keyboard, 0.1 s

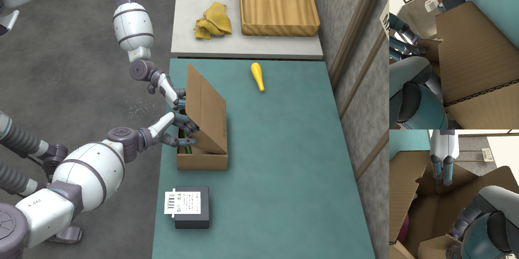R -4 993 681, 84 53 -7, 20 -19 96, 2, tips 21 48 152, 30 70 153, 5 71 154. L 27 1050 891, 99 15 1, -3 15 99, 0, tips 22 -43 152, 30 -60 154, 6 -63 154. Base. Camera 1168, 0 81 58, 100 0 0

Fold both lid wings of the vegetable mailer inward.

R> a4 s3 z6 thumb 0 -4 0 index 0 3 0 middle 0 3 0
